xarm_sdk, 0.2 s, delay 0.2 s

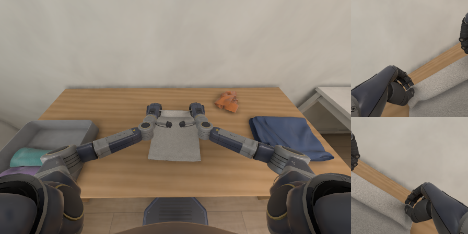R 605 -102 856, 57 10 -82, 82 -1 57, 0, tips 16 42 122, 21 58 125, 4 57 125, -13 52 122, -28 55 110. L 604 100 856, 57 -10 -81, -82 -1 -57, 2, tips 16 -43 121, 21 -59 125, 4 -59 125, -12 -55 121, -28 -57 109. Base. Head 0 52. Camera 109 0 1424, 62 0 -79, 0 -100 0
right.set_servo_cartesian([605.3, -102.1, 856.3, 145.0, -5.2, 92.9])
right.set_gripper_position(4)
right.move_thumb(15.8, 41.8, 121.9)
right.move_index(21.2, 57.7, 125.4)
right.move_middle(4.5, 56.9, 124.6)
right.move_ring(-13.0, 52.0, 122.0)
right.move_little(-27.7, 54.5, 109.6)
left.set_servo_cartesian([603.6, 99.8, 855.8, -144.9, -5.2, -92.8])
left.set_gripper_position(14)
left.move_thumb(16.3, -42.6, 121.4)
left.move_index(21.3, -59.4, 124.6)
left.move_middle(4.1, -58.8, 125.2)
left.move_ring(-12.4, -54.7, 121.5)
left.move_little(-27.7, -57.0, 109.3)
base.move(0.0, 0.0, 0.0)
head.move(-0.1, 51.7)

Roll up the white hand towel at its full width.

right.set_servo_cartesian([579.8, -101.6, 847.5, 140.2, -5.1, 93.2])
right.set_gripper_position(1)
right.move_thumb(16.3, 51.2, 118.3)
right.move_index(19.9, 48.2, 121.8)
right.move_middle(4.5, 52.9, 123.6)
right.move_little(-27.6, 54.5, 109.7)
left.set_servo_cartesian([578.6, 99.8, 847.9, -140.0, -5.1, -92.6])
left.set_gripper_position(2)
left.move_thumb(16.7, -50.8, 118.5)
left.move_index(20.3, -51.4, 122.6)
left.move_middle(4.4, -54.8, 123.4)
left.move_ring(-12.4, -54.2, 121.5)
left.move_little(-27.7, -56.0, 109.3)
base.move(0.2, -0.1, 0.0)
head.move(0.0, 51.7)
